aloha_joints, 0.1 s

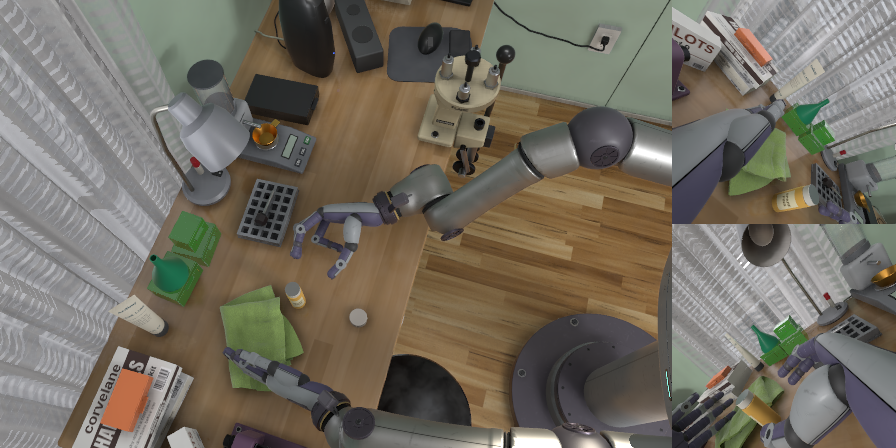R joints -7 66 73 -35 -31 87, 803 -17 60, 35 90 -25, 93 -36 0, 62, tips 16 12 137, 26 91 138, 5 91 138, -11 30 88. L joints 3 71 27 50 39 20, 824 120 84, 25 -95 -17, -90 -29 32, 34, tips 61 -114 82, 33 -159 105, 5 -170 111, -22 -160 107. Camera 632 315 1025, 14 -39 -91, -98 -18 -7
[0.053, 1.235, 0.473, 0.867, 0.676, 0.344, 0.32, 0.061, -0.114, 0.082, 0.033, -0.159, 0.105, 0.005, -0.170, 0.111, -0.022, -0.160, 0.107, -0.126, 1.148, 1.275, -0.602, -0.547, 1.512, 0.59, 0.016, 0.012, 0.137, 0.026, 0.091, 0.138, 0.005, 0.091, 0.138, -0.011, 0.030, 0.088]

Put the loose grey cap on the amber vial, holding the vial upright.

[0.052, 1.246, 0.457, 0.870, 0.677, 0.350, 0.32, 0.061, -0.114, 0.082, 0.034, -0.158, 0.106, 0.005, -0.169, 0.111, -0.022, -0.161, 0.105, -0.127, 1.148, 1.275, -0.600, -0.545, 1.509, 0.59, 0.016, 0.012, 0.137, 0.026, 0.091, 0.138, 0.005, 0.090, 0.138, -0.011, 0.030, 0.087]
